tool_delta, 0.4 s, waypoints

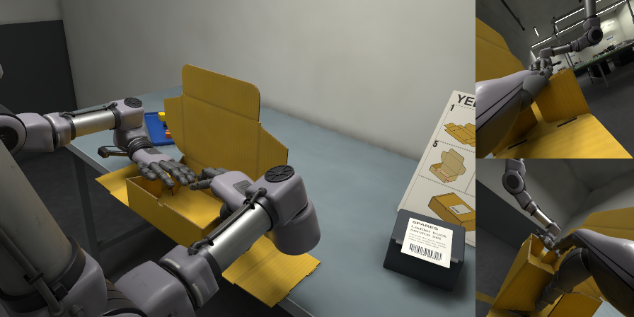R -39 447 630, -40 76 51, -47 -65 60, 96, tips 15 -12 123, 26 101 126, 5 101 125, -16 101 122, -39 98 105. L -163 503 732, 26 77 -58, -61 60 52, 26, tips 50 -106 74, 30 -141 100, 5 -153 102, -20 -144 98, -44 -122 86. Base. Camera 1317, 2 47 88, 100 -4 0

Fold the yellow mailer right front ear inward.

R535525522501511487498t499504501i500500500m500500500r500500500l500501501 L507506512502507495501t499500501i500498497m500500500r500500500l501501502 B500500500
